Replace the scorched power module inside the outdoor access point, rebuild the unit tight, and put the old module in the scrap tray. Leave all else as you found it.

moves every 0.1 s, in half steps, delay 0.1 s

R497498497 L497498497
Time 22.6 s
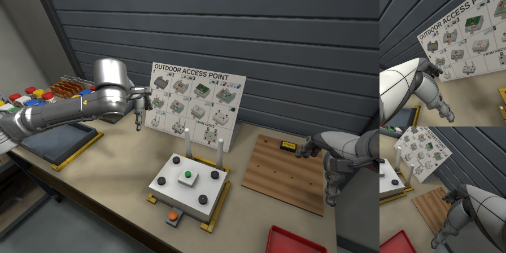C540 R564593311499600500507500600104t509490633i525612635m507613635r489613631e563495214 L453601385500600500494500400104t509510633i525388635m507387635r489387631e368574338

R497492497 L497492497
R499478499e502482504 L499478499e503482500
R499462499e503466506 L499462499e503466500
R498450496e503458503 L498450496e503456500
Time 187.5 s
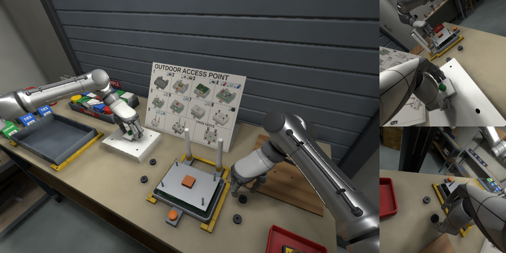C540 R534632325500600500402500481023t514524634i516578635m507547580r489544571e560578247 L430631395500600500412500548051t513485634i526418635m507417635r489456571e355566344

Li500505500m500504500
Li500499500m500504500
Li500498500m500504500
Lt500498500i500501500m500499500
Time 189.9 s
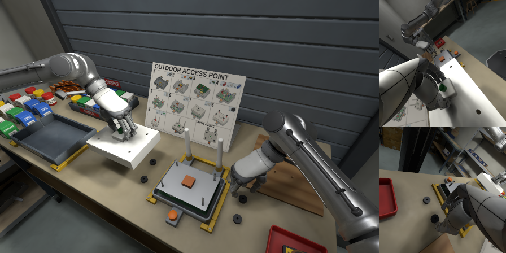C540 R533632325500600500402500481023t514524634i516578635m507547580r489544571e560578247 L439603365499600501412499547044t513483634i525422635m507422635r489453560e338552342

L576496453t501470493
L573498453t501470493
L575496455t501470493
L575496455t501470493
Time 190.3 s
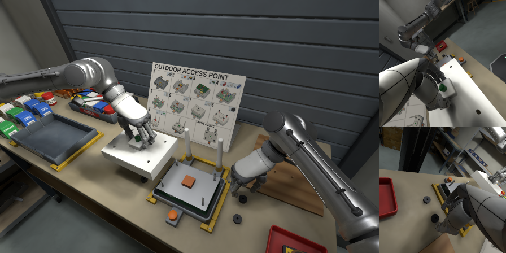C540 R534632325500600500402500481023t514524634i516578635m507547580r489544571e560578247 L456603355499600500412499547044t513483634i525422635m507422635r489453560e350553345

L573498453t501470493
L575498455t501470493e565500503
L575496455t501470493e572498502
L573496453t500470493e572498499
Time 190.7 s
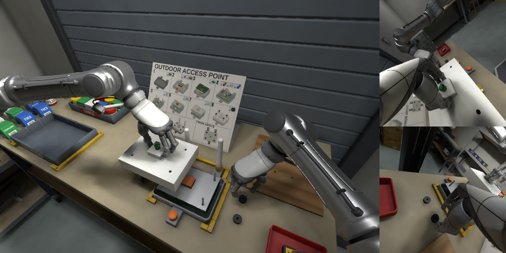C540 R534632325500600500402500481023t514524634i516578635m507547580r489544571e560578247 L473604346499600500412499547044t513483634i525422635m507422635r489453560e364553346

L569496455t500470493
L564496461t500470493
L551500466t500470493
L537504475t500470493
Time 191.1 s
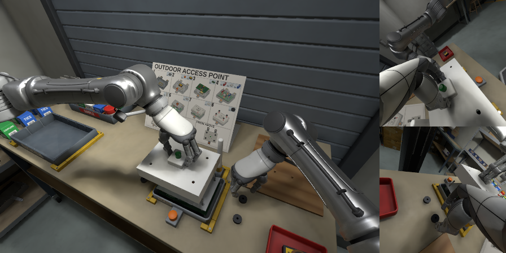C540 R534632325500600500402500481023t514524634i516578635m507547580r489544571e560579247 L488604337499600500412499547044t513483634i525422635m507422635r489453560e379553345

L518516487t500470493
L504528493t500470493
L499536499t500470493
L499534499t500470493
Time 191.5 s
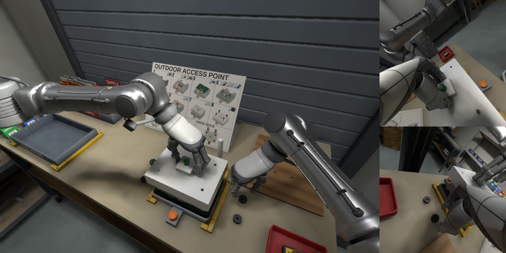C540 R534632325500600500402500481023t514524634i516578635m507547580r489544571e560579247 L492609334499600500412499547044t513483634i525422635m507422635r489453560e384556344

L497528497t500470493
L497518497t500470493
L496512499t500470493
L496508499t499470493
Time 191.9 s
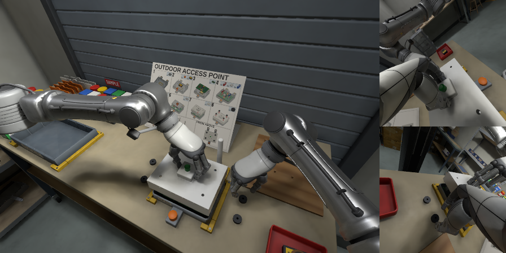C540 R534632325500600500402500481023t514524634i516578635m507547580r489544571e560579247 L492615334499600500412499547044t513483634i525422635m507422635r489453560e384560344

Lt499470493m500514496
L497498497t499470493
Lt499470493
Lt499470493
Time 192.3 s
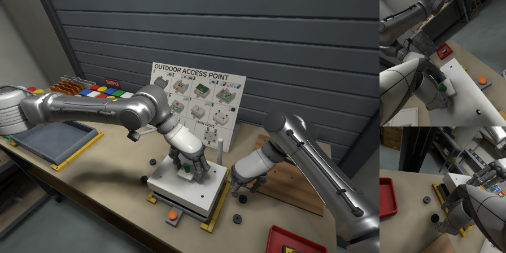C540 R534632325500600500402500481023t514524634i516578635m507547580r489544571e560579247 L492616334499600500412499547044t513483634i525422635m507422635r489453560e384561343

Lt499470493
Lt499470493
Lt499470493
Lt499470493
Lt499470493
Lt499470493
Lt499470493
L499502499500498500500t499470493
L499506499500496500500t499470493
L499506499t499470493
L496506499t499470493
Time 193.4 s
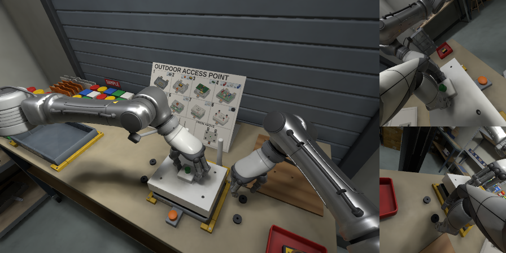C540 R534632325500600500402500481023t514524634i516578635m507547580r489544571e560579247 L492617334499600500411499546044t513483634i526422635m507422635r489453560e384561343

L496506499t499470493
L497506497t499470493
Lt499470493
Lt499470493
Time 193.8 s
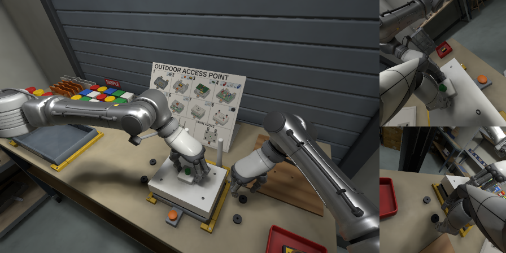C540 R534632325500600500402500481023t514524634i516578635m507547580r489544571e560579247 L492619334499600500411499546044t513483634i526422635m507422635r489453560e384563343

Lt499470493
Lt498470493
L497498500t498470493
L497504500t498470493
L497510497t498470493e507502498
L497512497t498470493
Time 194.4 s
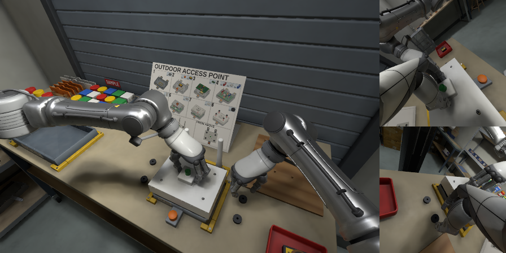C540 R534632325500600500402500481023t514524634i516578635m507547580r489544571e560579247 L492620334499600500411499546044t513483634i526422635m507422635r489453560e384563343

L497510497t498470493
Lt498470493
Lt498470493
L497500500t498470493
Lt498470493
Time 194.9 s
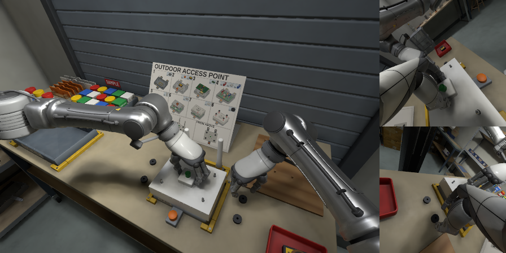C540 R534632325500600500402500481023t514524634i516578635m507547580r489544571e560579247 L492622334499600500411499546044t513483634i526423635m507422635r489453560e384564343

Lt499475495i499515497m499510497
Lt497480497i499508500m499511496
Lt496492501i499492503m498521484r500501501
Lt495511502i494477502m499533462r500502505
Lt496524499i495469499m500531450r501503508
Lt497519498i495475497m501526453r500500507
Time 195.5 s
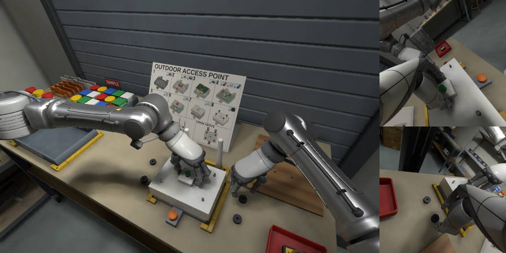C540 R534632325500600500402500481023t514524634i516578635m507547580r489544571e560579247 L493622334499600500411499546050t512488636i524416638m505427629r489454562e385564343

Lt498512498i497484496m502521461r500501506
Lt499506499i496493498
L497498497m500500497
L501496496t500498500i498505501m500500499
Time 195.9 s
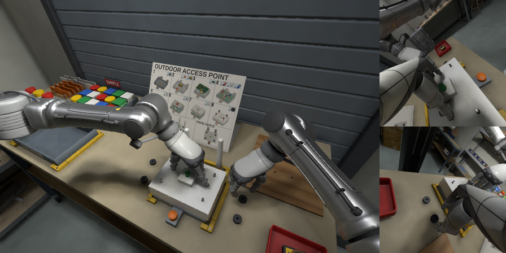C540 R533632325500600500402500481023t514524634i516578635m507547580r489544571e560579247 L492622335499600500411499546072t509509634i518388635m507453582r489456571e384564343

L501488496t501494501i499507501
L497476497t502491500i500509500
L492460500500498500500t502490500i500506499
L483450503500494500500t502490500
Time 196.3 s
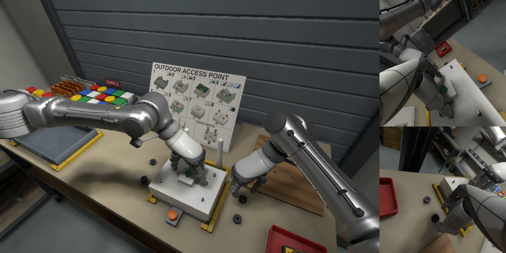C540 R534632325500600500402500481023t514524634i516578635m507547580r489544571e560579247 L492620334499600501411499546061t510503634i516398637m507453581r489456571e384563343

L462462508500492500500t502491500i500505499
L441482513500492500500t502490500i500507500
L420494521499492499500t502489500i500510500
L406498525499490499500t502490500i500510500e411494505
